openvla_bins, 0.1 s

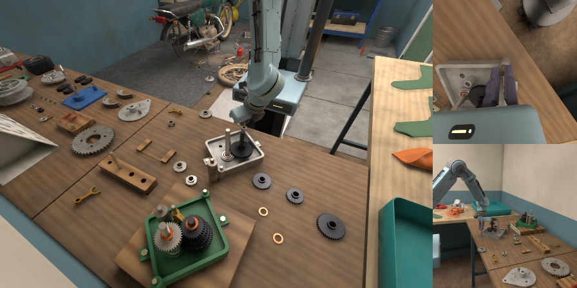R 105 -84 721, -16 45 88, 84 -40 36, 9. Base. Camera 538, -3 -69 -72

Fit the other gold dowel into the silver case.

128 129 129 128 128 128 0 128 128 128
